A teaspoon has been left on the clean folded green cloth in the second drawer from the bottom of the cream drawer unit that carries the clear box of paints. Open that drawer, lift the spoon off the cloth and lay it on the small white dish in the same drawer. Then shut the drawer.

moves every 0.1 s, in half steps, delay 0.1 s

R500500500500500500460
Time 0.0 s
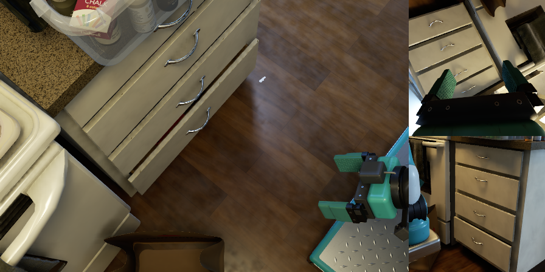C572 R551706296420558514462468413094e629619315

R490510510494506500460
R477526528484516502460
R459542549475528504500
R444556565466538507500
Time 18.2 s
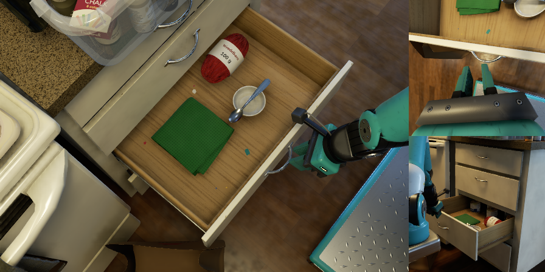C572 R545755321447585508523506597021e587639315

R504546504579450489500
R502540504579452489500
R497534503580454491500
R494532500582454492500
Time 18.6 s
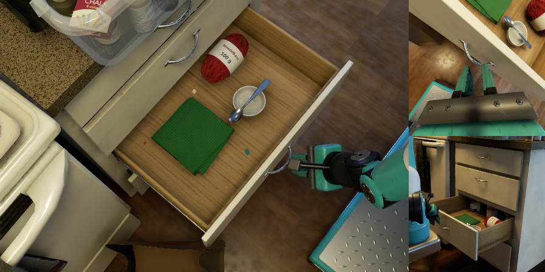C572 R546765322445574539480443580021e582655293

R491528497581458496500
R489524498572462499500
R482524505547476500500
R475524518521490501500
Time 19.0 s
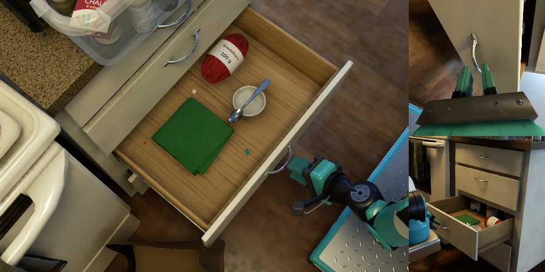C572 R543771322434552554462414535021e580677276

R475520521507498501500
R481516518
R489508509
hold
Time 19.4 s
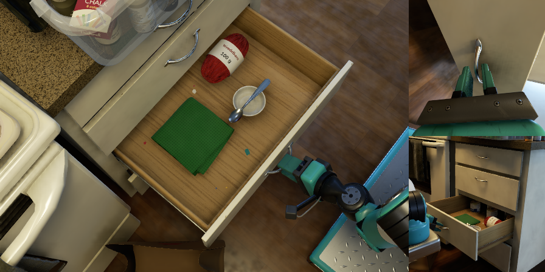C572 R539774325433550555462413531021e576682279

hold
hold
R500500500500500500479
hold
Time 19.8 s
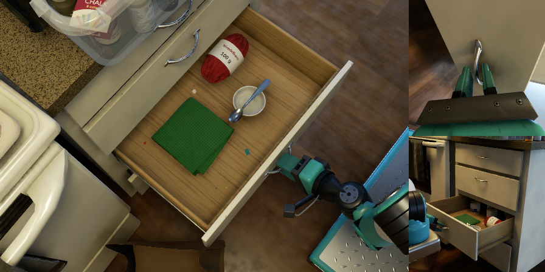C572 R539774325433549555462413531009e576682279

hold
hold
R499500501
R495500506
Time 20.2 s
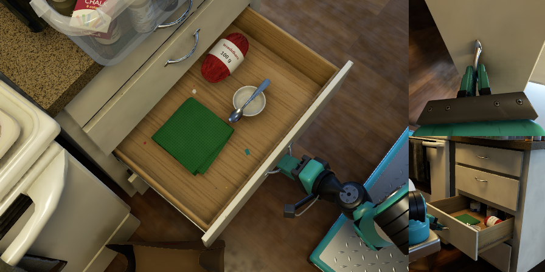C572 R539774325433549555461413531008e576682279

R488500510
R481500518
R474500522
R467500526
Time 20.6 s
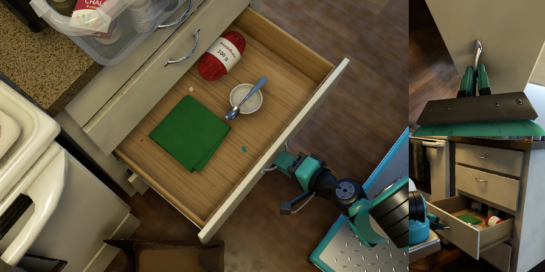C572 R534774329433549555461413531008e573682283

R461500532
R453500538
R446500543
R441500548
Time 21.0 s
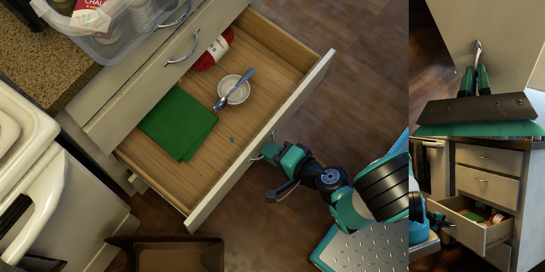C572 R526774336433550555461413531008e567681294

R435500551
R432500554
R431500556
R432502554
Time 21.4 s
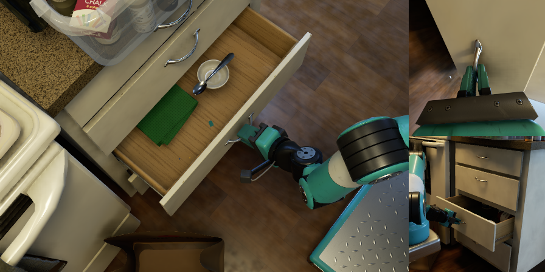C572 R511774348433550555461413530008e562680309

R434500553
R435500551
R442500547
R446500543
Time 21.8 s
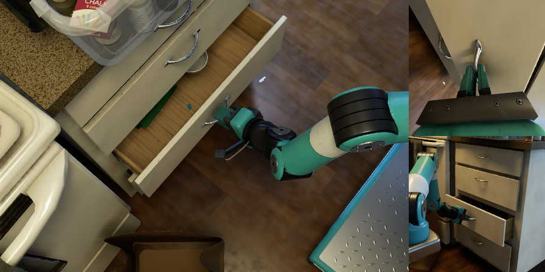C572 R498774359433550555461413530008e559682321

R453500538
R460500531
R467500526
R474500522
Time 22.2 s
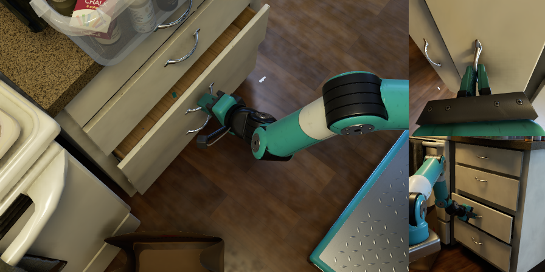C572 R489774366433550555461413530008e558684328

R479500516
R485500513
R489500509
R492500506
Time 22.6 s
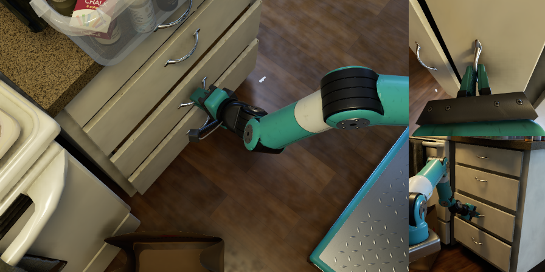C572 R485774369433549555461413530008e557686331

R497500503
R499500501
R500500500
R501500499
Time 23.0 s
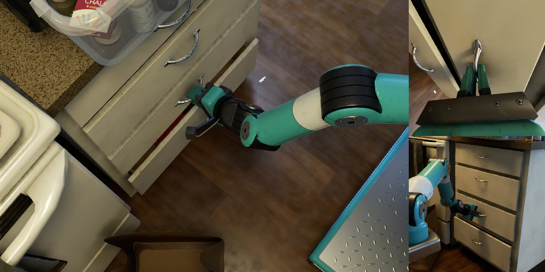C572 R484774370433549555461413530008e557687332

R501500499
R500500500
R500500500
R499500501
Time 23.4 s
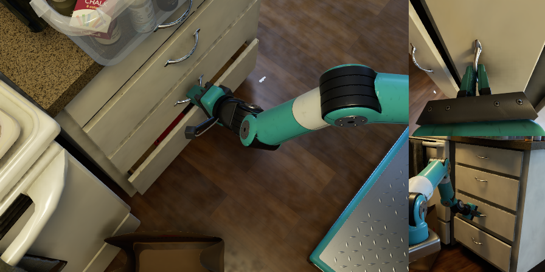C572 R483774371433549555461413530008e557687332

hold
R497500503
hold
hold
R500500500500500500500
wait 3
R500500500500500500513
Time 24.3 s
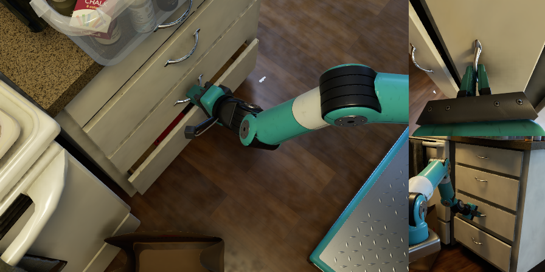C572 R483774371433549555461413530008e557687332

hold
hold
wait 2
R506496497
R512490490497500500500
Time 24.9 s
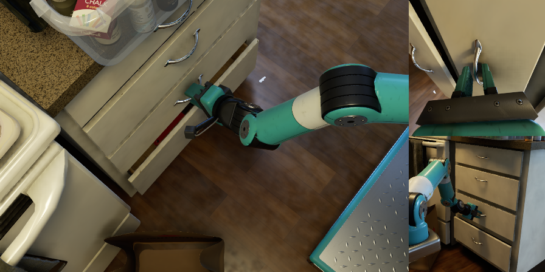C572 R483774371433549555461413530021e557686332

R521482481
R528478477
R524484484
hold
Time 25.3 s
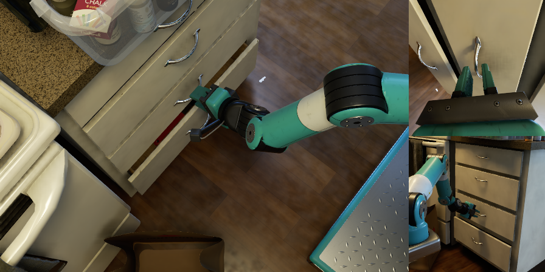C572 R488770367432550554461413531021e559680329

hold
hold
R514488488500500500540
R530476474500500500540
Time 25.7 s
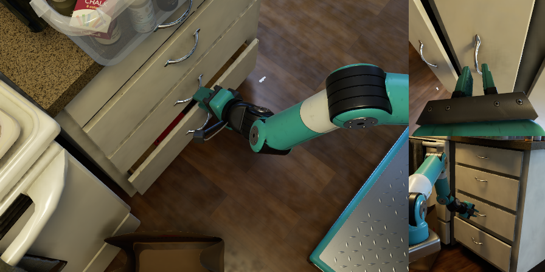C572 R489770366433550555461413531021e559679328

R541468465500500500540
R550466462500500500540
R543470466501502499531
R532476475
